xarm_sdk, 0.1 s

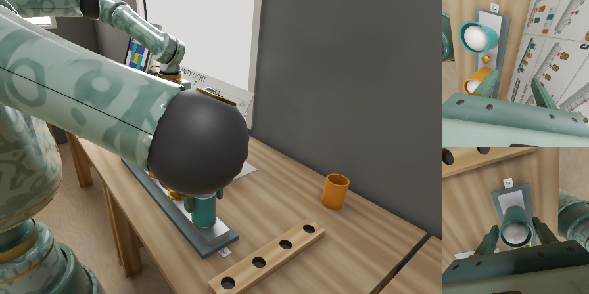R 382 -260 895, 0 0 -100, -100 0 0, 71. L 476 45 952, 0 0 -100, 100 0 0, 71. Base. Camera 105 -676 1298, 54 70 -48, 80 -60 2
right.set_servo_cartesian([382.2, -260.4, 895.0, 179.8, 0.2, -90.0])
right.set_gripper_position(546)
left.set_servo_cartesian([475.9, 45.4, 952.1, 179.8, 0.1, 90.0])
left.set_gripper_position(546)
base.move(0.0, 0.0, 0.0)

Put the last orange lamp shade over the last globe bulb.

right.set_servo_cartesian([383.0, -261.8, 914.8, 179.8, 0.2, -88.4])
left.set_servo_cartesian([476.0, 45.5, 952.1, 179.8, 0.0, 89.9])
base.move(0.0, -0.2, 0.0)
